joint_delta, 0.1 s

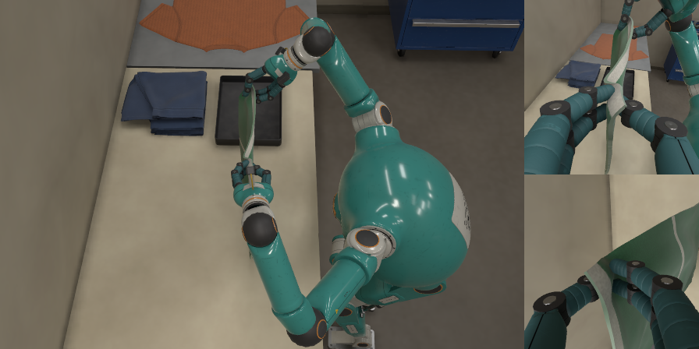R joints 167 54 -61 86 -83 107 63, 446 -39 523, 69 19 -70, -70 -9 -71, 0, tips 0 -10 147, 12 6 148, -12 5 147. L joints 122 93 -27 90 143 -81 76, 412 202 521, 24 -90 -35, -96 -26 1, 0, tips 0 8 146, 12 -5 147, -12 -6 148. Torso joints 340. Base. Camera 264 1017 1651, 8 -58 -81, -99 -14 0

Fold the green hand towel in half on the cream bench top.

Rt500517492i500485493m500489495 Lt500484493i500510496m500513494 B500500500
